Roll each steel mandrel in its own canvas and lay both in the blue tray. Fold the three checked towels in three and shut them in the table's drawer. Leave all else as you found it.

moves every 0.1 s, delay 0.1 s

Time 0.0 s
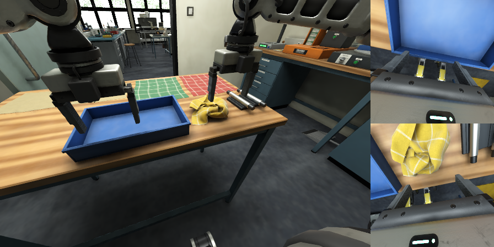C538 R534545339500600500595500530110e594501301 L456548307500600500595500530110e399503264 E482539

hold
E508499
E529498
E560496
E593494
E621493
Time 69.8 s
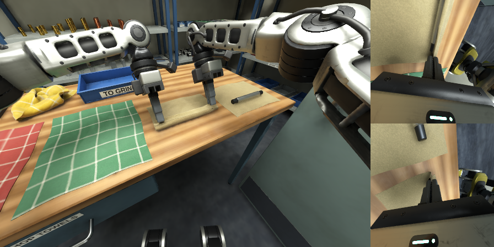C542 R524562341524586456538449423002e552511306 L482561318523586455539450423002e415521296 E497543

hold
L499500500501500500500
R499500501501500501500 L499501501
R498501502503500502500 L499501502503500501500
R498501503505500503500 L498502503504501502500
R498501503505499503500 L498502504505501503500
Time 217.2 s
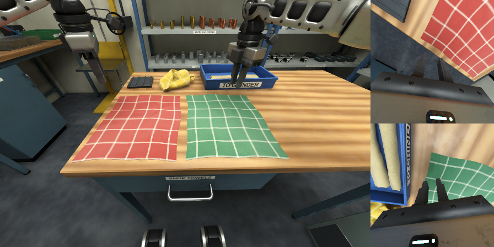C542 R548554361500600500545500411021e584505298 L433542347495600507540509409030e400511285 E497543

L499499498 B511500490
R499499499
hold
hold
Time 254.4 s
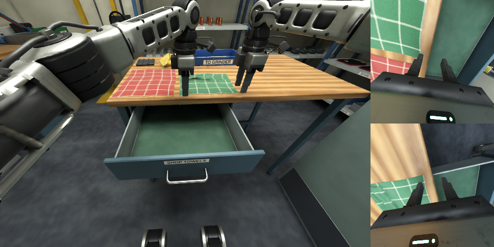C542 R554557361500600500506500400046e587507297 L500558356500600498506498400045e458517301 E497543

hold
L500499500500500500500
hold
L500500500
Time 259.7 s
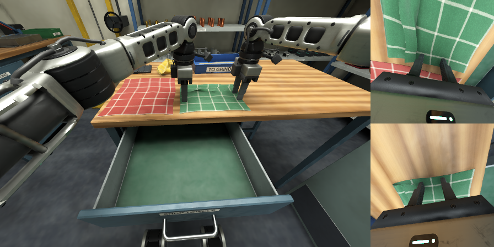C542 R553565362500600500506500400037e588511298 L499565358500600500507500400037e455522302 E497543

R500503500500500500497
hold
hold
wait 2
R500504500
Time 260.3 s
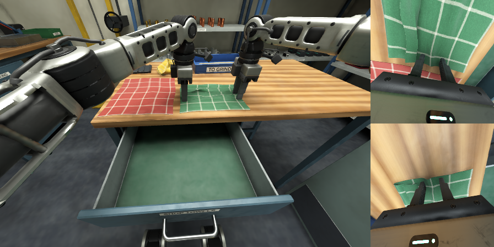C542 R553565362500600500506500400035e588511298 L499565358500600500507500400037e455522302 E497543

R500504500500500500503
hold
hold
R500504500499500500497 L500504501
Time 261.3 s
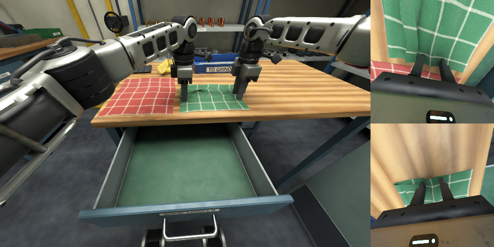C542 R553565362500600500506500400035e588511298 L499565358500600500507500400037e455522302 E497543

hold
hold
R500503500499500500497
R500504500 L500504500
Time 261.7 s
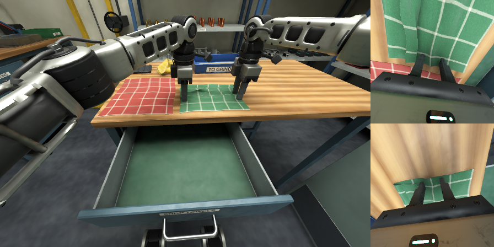C542 R553565362500600500506500400037e588511298 L499565358500600500507500400037e455522302 E497543

hold
L500503501
hold
hold
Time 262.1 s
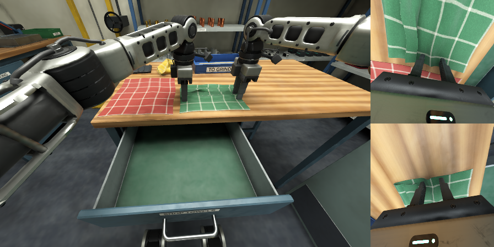C542 R553565362500600500506500400035e588511299 L499565358500600500507500400037e455522302 E497543

hold
R500504501500500500503 L500504501
hold
hold
R500504500500499500497
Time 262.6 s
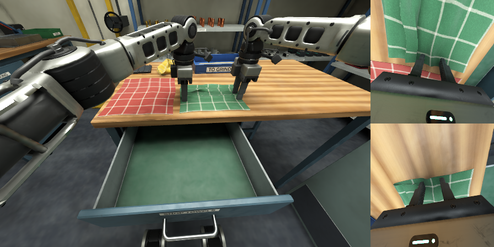C542 R553565362500600500506500400038e588511299 L499565358500600500507500400037e455522302 E497543

L500503501
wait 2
L500504501
hold
R500504500499500500503
L500503501
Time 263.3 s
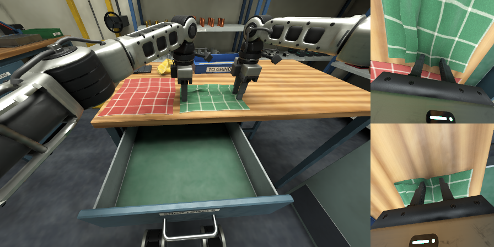C542 R553565362500600501507501400035e588511298 L499565358500600500507500400037e455522302 E497543

hold
R500504501500500500497
L500504501
R501505500
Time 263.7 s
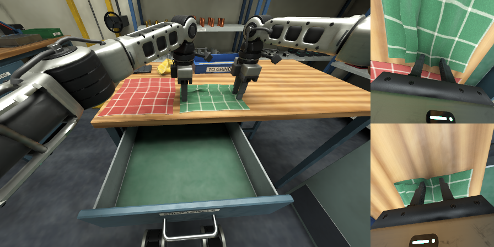C542 R553565362500600500507500400035e588511299 L499565358500600500507500400037e455522302 E497543

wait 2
L500503501
R500504500499500500503
L500504501
R500505500500500500497
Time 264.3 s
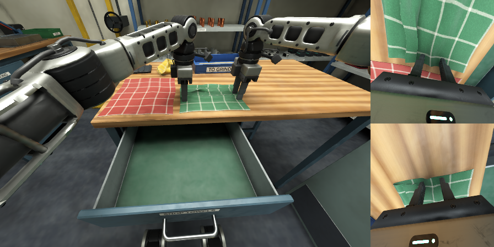C542 R553565362500600500507500400038e588511299 L499565358500600500507500400037e455522302 E497543

hold
L500503501
R501504501499500500497 L500503501500500500495
hold
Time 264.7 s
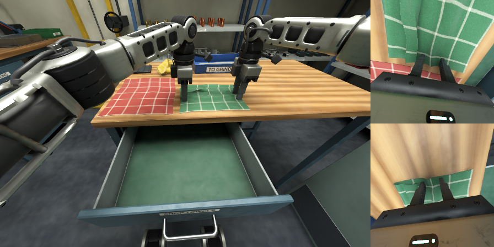C542 R553565362500600500507500400032e588511298 L499565358500600500507500400037e455522302 E497543

L500504501
hold
R500504500500500500496 L500503501499500500496
hold
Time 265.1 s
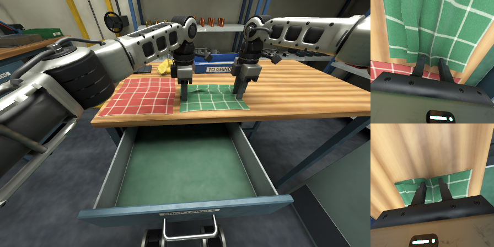C542 R553565362500600500507500400028e588511299 L499565358500600500507500400029e455522302 E497543

L500504500500500500497
hold
R500504500500500500495 L500504500500500500497
hold
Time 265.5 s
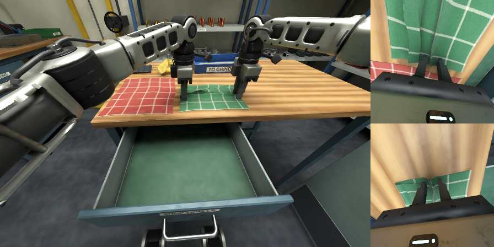C542 R553565362500600500507500400023e588511298 L499565358500600500507500400023e455522302 E497543

hold
hold
R500504500499500500496 L500503501499500500496
hold
R500504500499500500497
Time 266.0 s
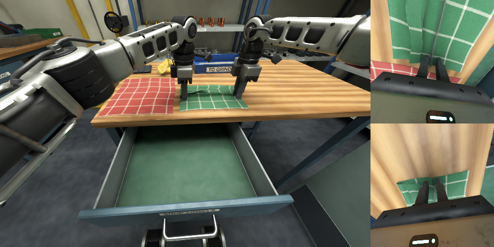C542 R553565362500600501507500400019e588511298 L499565358500600500507500400019e455522302 E497543

L500504500
R500504500500500501497 L500504500500500500496
hold
L500503501500500500497
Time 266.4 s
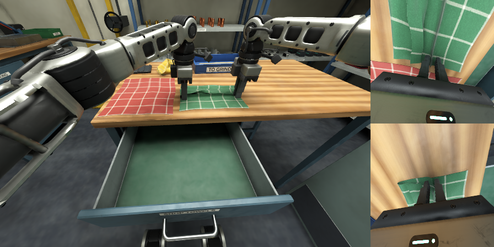C542 R553565362500600500507500400013e588511298 L499565358500600500506500400015e455522302 E497543

hold
R501504501499500500496 L500504501500500500497
hold
hold
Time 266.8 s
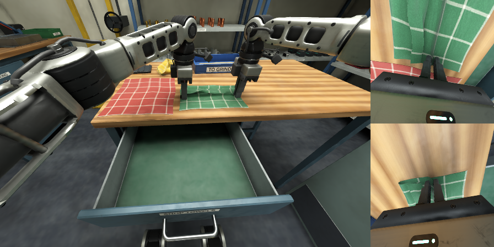C542 R553565362499600500507500400009e588511298 L499565358500600500506500400009e455522302 E497543

hold
R500505500500501499497 L500503501500500500497
hold
R500504500499500500504 L500504500499500500504
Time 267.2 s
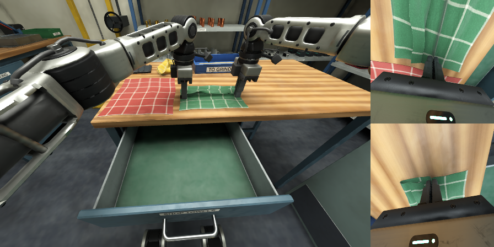C542 R553565362500600501506501400003e588511298 L499565358500600501506501400003e455522302 E497543

hold
R501504500500500500495 L501504500500500500495
R501504500500500500500
hold
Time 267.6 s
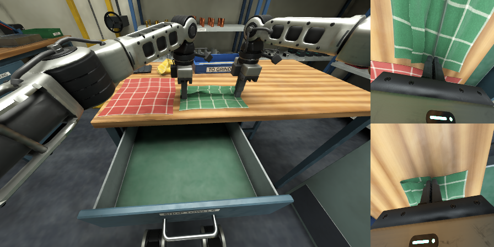C542 R553565362500600501506501400002e588511298 L499565358500600501506501400002e455522302 E497543

hold
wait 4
R501501499 L500500500499500500500
R501497499 L500496499
R501491498499500500500 L500489498
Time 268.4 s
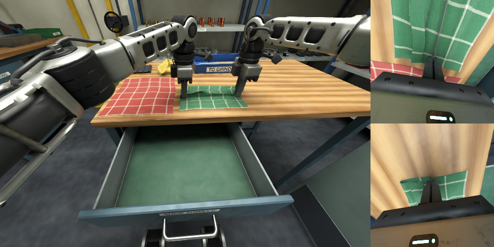C542 R553565361500600500506500400002e588510298 L499565358500600500506500400002e455521302 E497543

R500484497 L500484497
R500481496 L500481496499499501500
R501480495 L500480496
R501477494 L500476494500500500500
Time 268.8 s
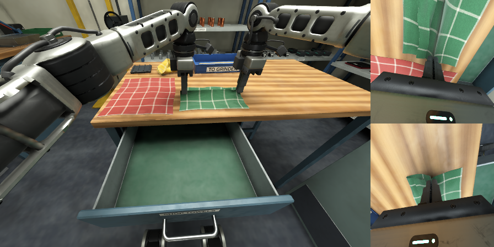C542 R553558360500600500507500400002e588508297 L499558357500600499507499400002e456519301 E497543

R500474492 L500474492
R500472491 L500472491
R501471490 L501472490
R501472489 L501472489
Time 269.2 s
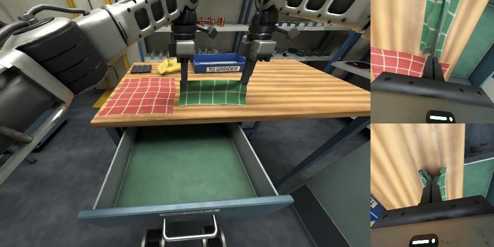C542 R554547357500600500507500400002e589504295 L499546353500600499507499400002e456513300 E497543

R501473488 L501473488
R501474488 L500474488
R501475487 L500475487e497484495
R500475486 L499475486e495480493
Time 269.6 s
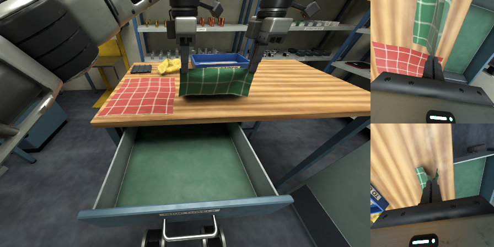C542 R554534351500600500507500400002e590498291 L500533347500600499507499400002e455506298 E497543

R499475484 L499475484e494478492
R498476483e501486490 L498476483e491480493
R498478483e501483489 L498478483e492481492
R498482483e501484488 L498482483e491483492
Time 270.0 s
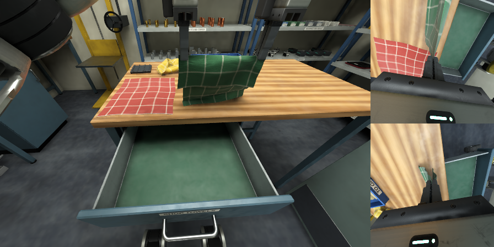C542 R553524344500600500507500400002e591494288 L499524341500600500507500400002e452499296 E497543

R498486483e503488489 L498485483e490484492
R497489483 L496489483e486485493
R496491481 L495492482e484486492
R494493480e504489487 L494493480e482486491
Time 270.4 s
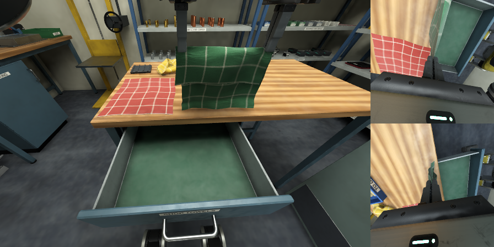C542 R552519337500600500507500400002e593489283 L498518334500600499507499400002e448492292 E497543

R492494479 L493493479e482486490
R492494480 L492494480e483486489
R493496483 L492496483e485490491
R495497487 L494497487
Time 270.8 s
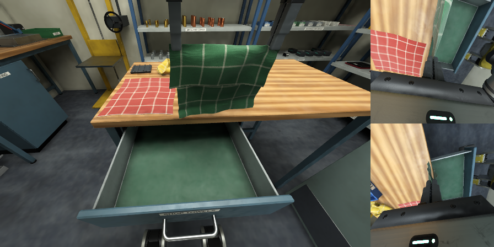C542 R549516328500600500507500400002e595485278 L495515325500600500507500400002e440485288 E497543

R496498492 L496498491
R498499496
hold
hold
